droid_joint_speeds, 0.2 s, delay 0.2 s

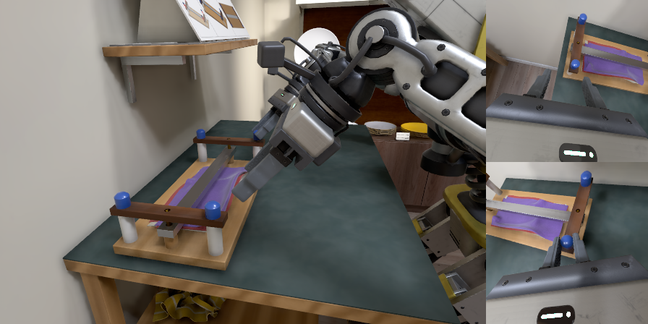R joints 105 26 -93 117 59 -70 -106, 474 15 111, 67 31 -68, 42 -91 0, 23. L joints 134 94 -102 123 84 -81 -150, 413 396 170, 67 0 -74, 0 -100 0, 60. Torso joints 256. Base. Camera 335 738 342, 23 -89 -39, -97 -23 -3

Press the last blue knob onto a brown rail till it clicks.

[-0.02, 0.00, -0.02, 0.00, -0.03, 0.01, 0.01, 1.00, 0.00, 0.00, 0.00, -0.01, 0.00, 0.00, 0.00, 0.45, 0.000, 0.000, 0.000, 0.00]
